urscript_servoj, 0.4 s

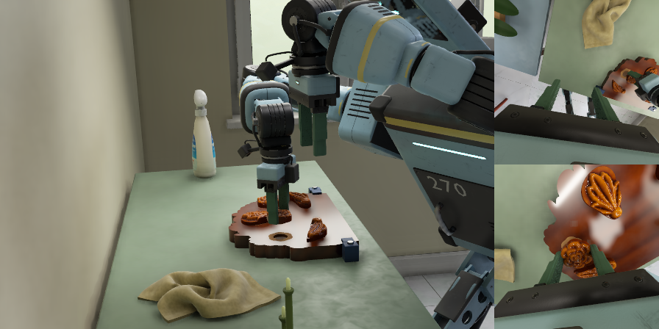R joints -29 113 68 134 99 -84 124, 386 -282 79, -1 0 -100, -86 -51 0, 51. L joints 148 2 -77 70 109 -109 52, 493 -36 297, -1 -1 -100, -37 -93 1, 60. Torso joints 279. Base. Camera 1201 801 568, -54 -80 -27, -82 57 -5
servoj([-0.5065, 1.9754, 1.1812, 2.3414, 1.7239, -1.4744, 2.1720]) # right
rq_move(137) # right
servoj([2.5917, 0.0287, -1.3510, 1.2161, 1.9066, -1.9089, 0.9120]) # left
rq_move(116) # left
set_torso([0.279])
set_base([0.000, 0.000, 0.0000])

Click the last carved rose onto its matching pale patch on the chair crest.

servoj([-0.5276, 1.9978, 1.1660, 2.3335, 1.7010, -1.4473, 2.1848]) # right
rq_move(160) # right
servoj([2.5911, 0.0291, -1.3513, 1.2151, 1.9062, -1.9088, 0.9106]) # left
set_base([0.000, 0.000, -0.0001])
